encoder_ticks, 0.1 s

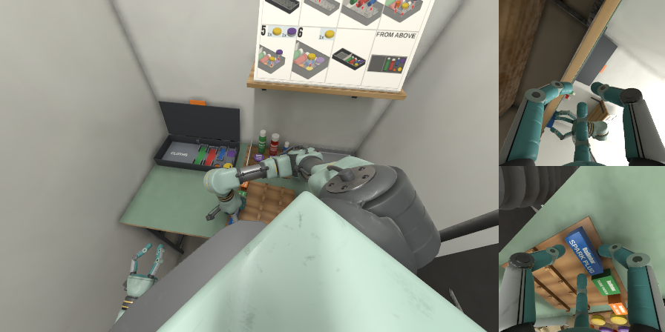R joints 36 39 -68 112 95 -122 134, 332 -202 842, -15 -9 -98, 89 -45 -9, 58, tips 0 -37 146, 32 18 146, -32 18 147. L joints -1 19 -22 64 -48 55 -91, 439 111 812, 66 -75 0, 66 58 49, 33, tips 0 25 147, 21 -12 147, -22 -12 147. Torso joints 511. Base. Head -42 52. Camera 80 -51 1538, 46 -41 -79, -67 -74 0
2457,2487,1270,3322,3126,656,3576,58,0,-37,146,32,18,146,-32,18,147,2040,2264,1796,2776,1501,2676,1016,33,0,25,147,21,-12,147,-22,-12,147,511,0,0,2048,1570,2640

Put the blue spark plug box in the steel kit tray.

2441,2483,1275,3307,3100,672,3555,58,0,-37,147,32,18,147,-32,18,147,2040,2264,1796,2776,1501,2676,1016,33,0,25,147,21,-12,147,-22,-12,147,511,0,0,2048,1571,2640
